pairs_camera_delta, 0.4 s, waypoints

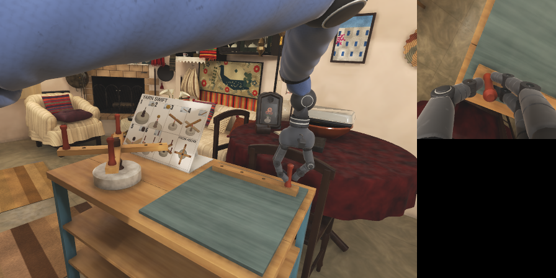R 286 126 852, -5 95 31, -98 -11 18, 12, tips 0 -17 174, 15 18 176, -15 17 177. Base. Camera 446, 5 -95 -31

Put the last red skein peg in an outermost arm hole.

position x=+0 y=+10 z=+4 rotation rx=+0.1 ry=+0.0 rz=-0.1 grip=+10 thumb thumb_x=+0 thumb_y=-6 thumb_z=+3 index index_x=+0 index_y=+3 index_z=+2 middle middle_x=+0 middle_y=+4 middle_z=+2 | base forward=+0 left=+0 turn_left=+0.0
